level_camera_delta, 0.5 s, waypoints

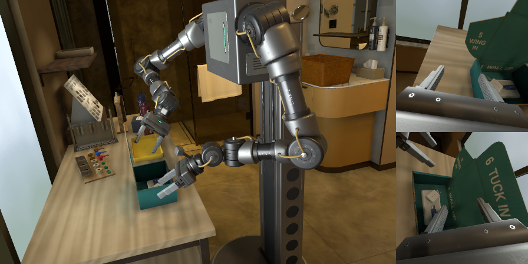R -248 449 1102, -43 62 -65, -70 -69 -20, 70. L -174 532 911, -86 50 -8, -10 0 100, 80. Base. Camera 641, -3 35 94, 100 9 0

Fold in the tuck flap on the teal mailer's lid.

R484423494499507522500 L488510513500500500500 B500500500
